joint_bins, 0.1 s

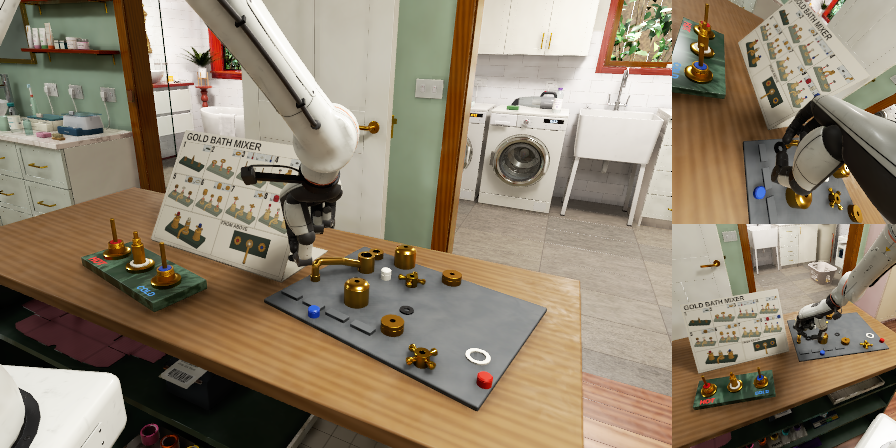R joints 40 23 114 49 43 -117, 559 -247 98, 2 0 -100, 95 32 2, 7, tips 24 46 155, 25 85 156, 9 64 89, -14 61 79, -31 59 72. Torso joints 547. Base. Camera -191 -369 464, 93 6 -36, 8 -100 2

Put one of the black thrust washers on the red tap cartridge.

119 125 131 131 125 131 0 128 128 128 128 128 128 128 128 128 128 128 128 128 128 128 128 128 128 128
